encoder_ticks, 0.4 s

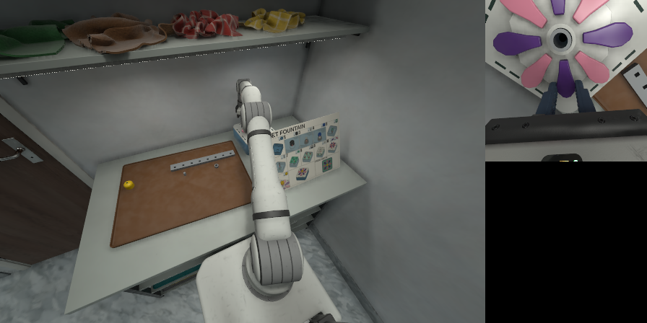R joints 19 63 42 0 76 -67, 760 -237 117, -1 0 -100, -75 66 0, 27. Torso joints 516. Base. Camera -4 118 707, 61 -28 -74, -41 -91 0
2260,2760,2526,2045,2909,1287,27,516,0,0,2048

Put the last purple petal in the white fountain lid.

2260,2761,2526,2045,2908,1287,42,516,0,0,2048
